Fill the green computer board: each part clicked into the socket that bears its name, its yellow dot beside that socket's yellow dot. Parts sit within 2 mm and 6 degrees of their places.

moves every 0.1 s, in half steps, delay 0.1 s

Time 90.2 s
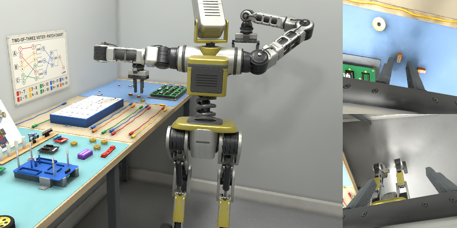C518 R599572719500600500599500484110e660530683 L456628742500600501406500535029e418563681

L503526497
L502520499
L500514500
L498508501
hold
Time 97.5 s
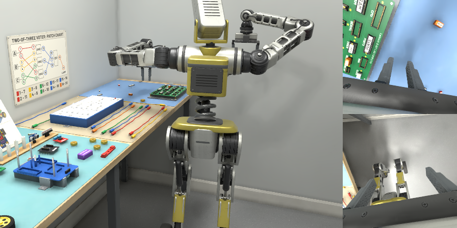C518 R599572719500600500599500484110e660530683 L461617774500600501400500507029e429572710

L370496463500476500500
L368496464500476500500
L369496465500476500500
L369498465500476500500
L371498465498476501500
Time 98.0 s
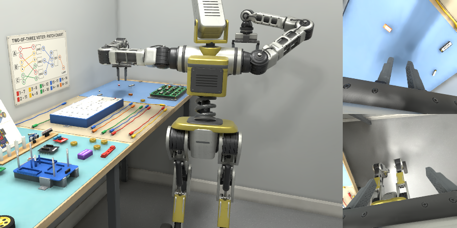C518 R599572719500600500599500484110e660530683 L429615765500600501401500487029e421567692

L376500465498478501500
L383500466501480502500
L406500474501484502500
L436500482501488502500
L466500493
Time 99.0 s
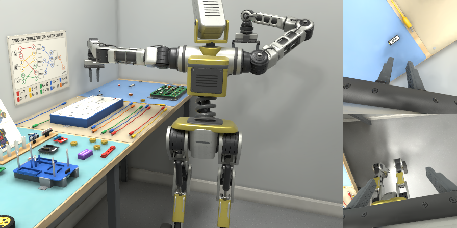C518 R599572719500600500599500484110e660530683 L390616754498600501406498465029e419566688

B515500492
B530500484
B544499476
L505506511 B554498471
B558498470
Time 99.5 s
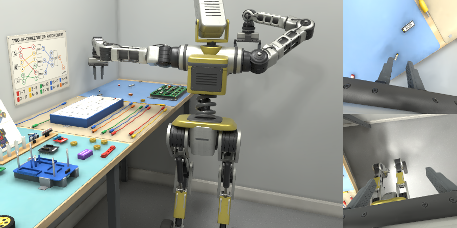C518 R604571727500600500598500480110e663530689 L396615771498600502405499468029e423565703

B556499471
B548499474
B536499480
L500498496 B522499488
L498498495
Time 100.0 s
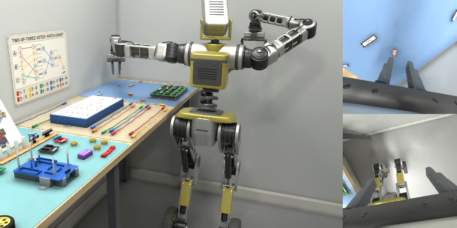C518 R617572748500600500595500470110e672530704 L415615813500600500403500477029e435566744

hold
hold
hold
hold
hold
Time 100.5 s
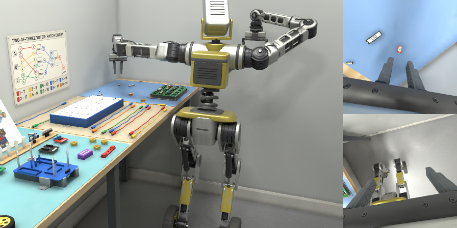C518 R618572749500600500595500469110e673530704 L416615815500600501403500478029e436566746

L502512495500498500500
L505528491
L503548492500496500500
L502560495500494500500
L501552497
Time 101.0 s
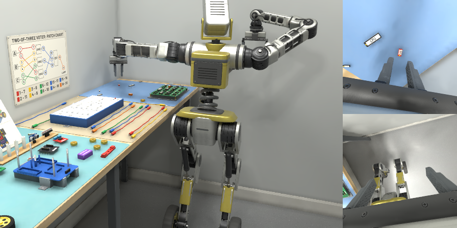C518 R618572749500600500595500469110e673530704 L417621814500600501403500476029e435566744

L500532500500498500500
L500514500
hold
L500500500
hold
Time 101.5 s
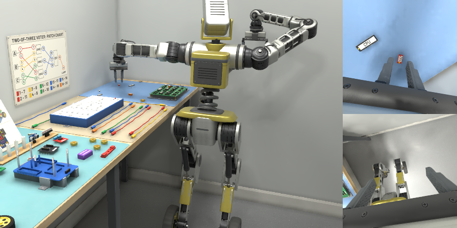C518 R618572749500600500595500469110e673530704 L417629814500600500403500474029e436566744

L500502500500500500492
L500512500
L500520500500500500495
L500522500
L500518500
L500512500
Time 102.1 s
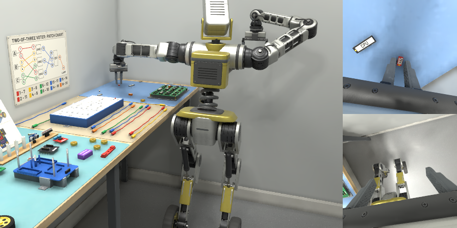C518 R618572749500600500595500469110e673530704 L417632814500600500403500474018e436567745

L500506500
hold
hold
L500500500500500500482
hold
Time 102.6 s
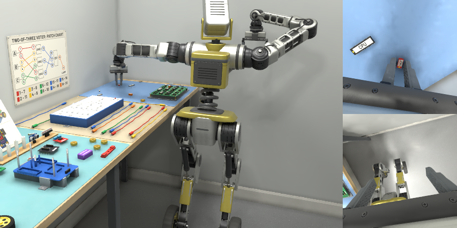C518 R618572749500600500595500469110e673530704 L417634814500600500403500474018e436567745

hold
hold
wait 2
L500480500500504500500
L505460498500512500500
L528444490500542500500
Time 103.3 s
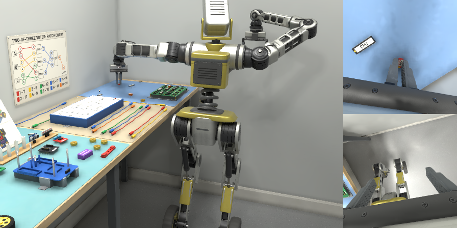C518 R618572749500600500595500469110e673530704 L417631814500600500403500476009e436567745

L556440484500576500500
L579454476498594501500
L592474471497598499500
L597490468499600498500
L599496468499600498500
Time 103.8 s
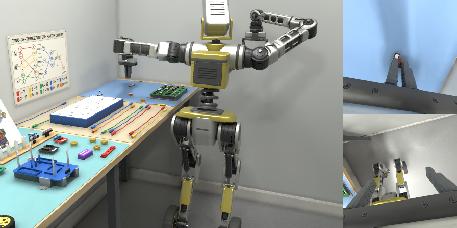C518 R618572749500600500595500469110e673530705 L436620808499600500412499548009e433562737

L602500469499600498500
L602502469499600498500e498504496
L600502469499600498500
L600500469499600498500
L600500469498600501500
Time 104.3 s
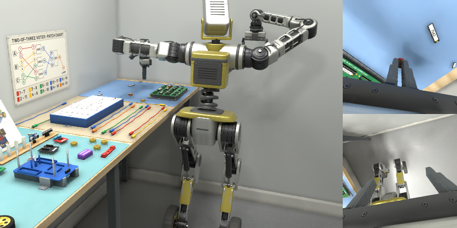C518 R618572749500600500595500469110e673530705 L462620800500600501487499599009e432560733

L600500469498600501500
L598502470499600498500
L598500470499600498500
L600500469500600500500
L600500469500600500500
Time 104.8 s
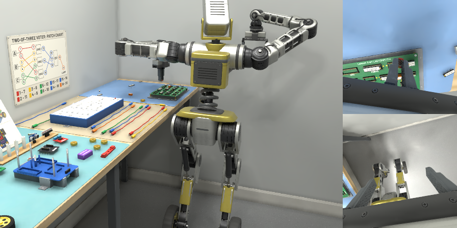C518 R618572749500600500595500469110e673530705 L489620791500600500572500569009e435564742

L600502469497600499500
L596500471499598498500e543534573
L590504472500590500500e546528571
L578508474500578500500
L554516483500554500500
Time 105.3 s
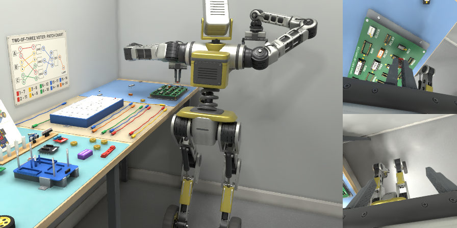C518 R618572749500600500595500469110e673530705 L515620783500600500599500488009e445573760

L527522492499528498500
L509516496499510498500
L502506499500502500500
hold
hold
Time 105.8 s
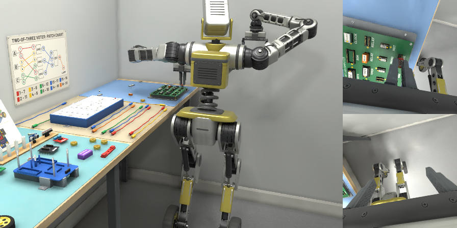C518 R618572749500600500595500469110e673530704 L520624781500600500595500468009e450577766

L498508501
L497516499
L497518499
L500514500
L500510500
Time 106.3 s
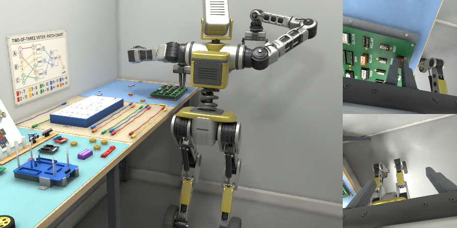C518 R618572749500600500595500469110e673530704 L520627781500600500595500469009e450578766

L500508500
L500506500
L500506500
L500506500
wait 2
L500512500
L500520500
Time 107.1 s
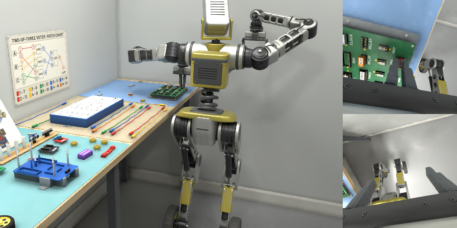C518 R618572749500600500595500469110e673530704 L520628781500600500595500469009e450578766

L498526501
L498530501
L498530501
L498528501
L498518501
L498508501
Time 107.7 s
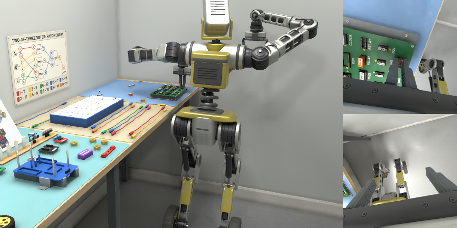C518 R618572749500600500595500469110e673530705 L520628781500600501595500469009e450578765

L498502501
L498498501
L498496501
hold
hold
L500500500500500500500
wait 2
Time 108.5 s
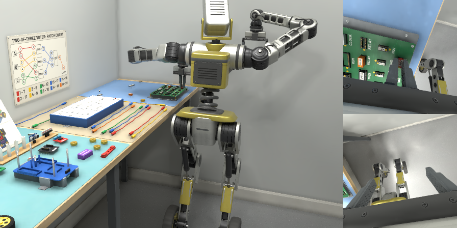C518 R618572749500600500595500469110e673530704 L520628781500600500595500469009e450578765

hold
L500500500500500500510
L500500500500500500507
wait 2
L500494500
L497478499500498500500
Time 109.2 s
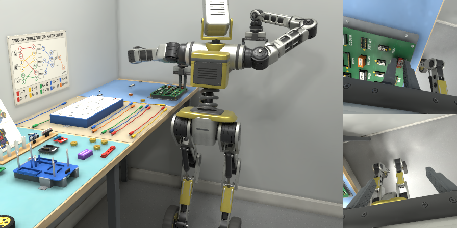C518 R618572749500600500595500469110e673530704 L520628781500600500595500469016e450578765

L484464498500488500519
L455462496500472500500
L423470494500454500500
L396484491500436500500
L381494487503426501500
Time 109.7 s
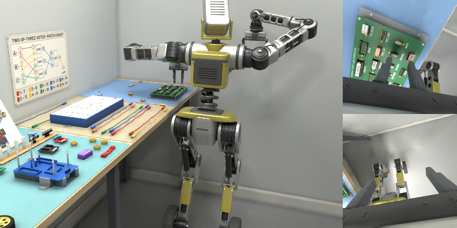C518 R618572749500600500595500469110e673530704 L511620781500600501599500488035e443572757

L375498483503422501500
L374500481503420501500e472436362
L374500481501418502500
L375500478501416502500
L374500476502416504500
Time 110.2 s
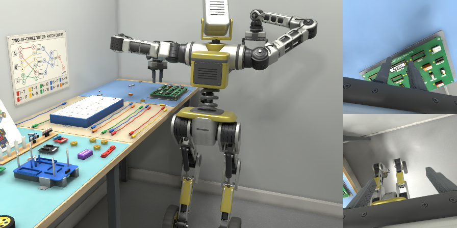C518 R618572749500600500595500469110e673530704 L478620776499600502582500557035e431555721

L376500471502416504500
L377500469502414504500e517476425
L376500467502412504500
L379500463499412503500
L380500461499412503500
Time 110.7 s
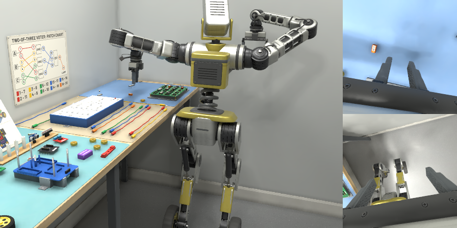C518 R618572749500600500595500469110e673530704 L445620769495600501516500599035e435546699

L381500458500412504500e509492476
L383500453500410504500e506498484
L384504450499408503500e502500495
L393514451496412502500e498502505
L410530454496420502500e492512512
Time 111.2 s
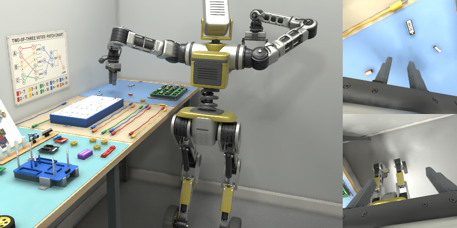C518 R618572749500600500595500469110e673530704 L413620757495600496437500577035e438544694

L433542466497436503500e490514517
L464540483499460503500
L489530496501482502500
hold
L503504501
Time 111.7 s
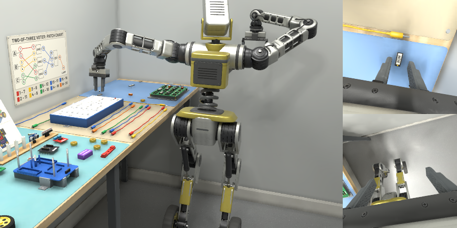C518 R618572749500600500595500469110e673530704 L398629749497600492407500537035e436547697

hold
hold
L501510502500500500492
L501520502500500500489
L501522502
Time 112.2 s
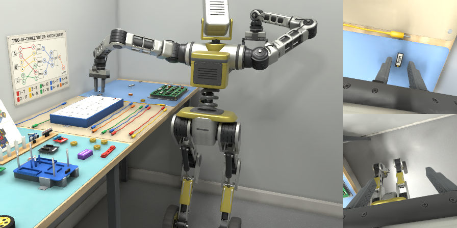C518 R618572749500600500595500469110e673530704 L398629749497600492407500537035e436547697

L502516499
L500510500
L500506500
hold
hold
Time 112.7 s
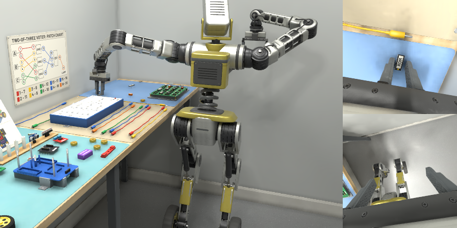C518 R618572749500600500595500469110e673530704 L398634750497600492407500537024e435549699

L500500500500500500476
hold
hold
hold
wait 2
L500482500500502500500
